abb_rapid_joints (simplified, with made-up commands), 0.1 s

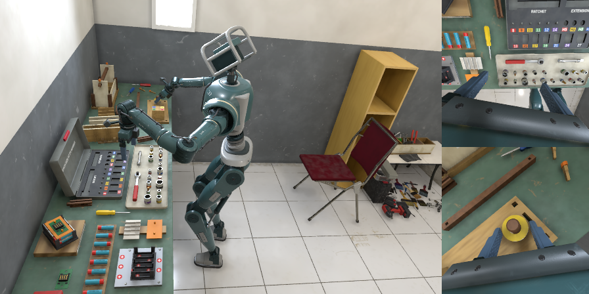R joints 29 65 -37 77 -124 44 22, 553 -534 49, 60 -13 -79, -21 -98 0, 58. L joints 88 76 -71 100 93 -107 25, 415 421 273, 0 0 -100, 1 -100 0, 110. Torso joints 416. Base. Camera -45 1578 1143, 4 -83 -56, -99 -12 11
T_ROB_R: MoveAbsJ [28.5,64.5,-36.9,77.2,-124.4,43.6,21.9], v10, fine, tool0;
T_ROB_R: g_MoveTo 58.5;
T_ROB_L: MoveAbsJ [87.8,75.6,-71.0,100.2,92.8,-106.5,25.4], v10, fine, tool0;
T_ROB_L: g_MoveTo 110.0;
Set_torso [416.0];
Set_base [0.0,0.0,0.0];

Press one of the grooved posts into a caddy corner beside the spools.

T_ROB_R: MoveAbsJ [28.4,65.7,-36.5,79.0,-124.2,44.5,22.9], v80, fine, tool0;
T_ROB_L: MoveAbsJ [87.8,75.6,-71.0,100.3,92.8,-106.5,25.4], v10, fine, tool0;
